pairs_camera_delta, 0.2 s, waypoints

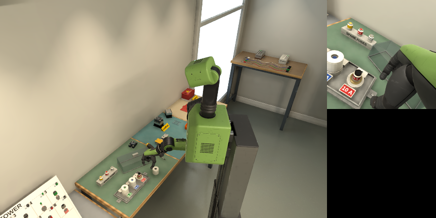R -98 354 1546, -15 91 40, -89 -30 35, 23, tips 15 20 124, 15 73 125, 6 43 74, -10 40 66. Base. Camera 1219, 2 -85 -53

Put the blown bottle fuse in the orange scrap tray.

position x=-22 y=+7 z=-12 rotation rx=-5.8 ry=+2.3 rz=+5.6 grip=-5 thumb thumb_x=+0 thumb_y=+2 thumb_z=+0 index index_x=+0 index_y=-2 index_z=+0 middle middle_x=+0 middle_y=+0 middle_z=-1 ring ring_x=+0 ring_y=-1 ring_z=+0 | base forward=+0 left=+0 turn_left=+0.0
